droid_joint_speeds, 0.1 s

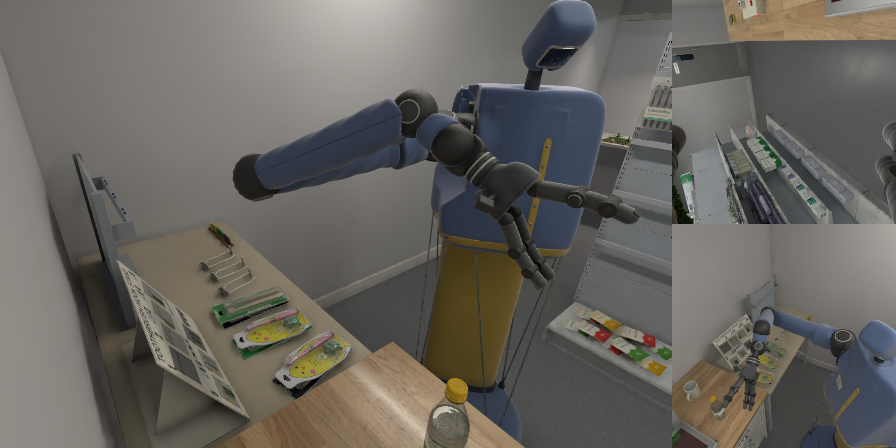R joints 77 52 -52 136 -57 -8 -59, 648 -7 1306, 42 78 -46, -39 -30 -87, 152, tips 0 -92 177, 15 90 178, -15 90 178. Torso joints 749. Base. Camera 1246 -245 1582, -87 -23 -43, -26 96 2

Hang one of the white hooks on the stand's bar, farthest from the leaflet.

[-0.18, 0.53, 0.00, 0.07, 0.18, 0.35, 0.17, 0.00, 0.000, 0.000, 0.000, 0.000, 0.000, 0.000, 0.000, 0.000, 0.000, 0.011, 0.000, 0.000, 0.00]
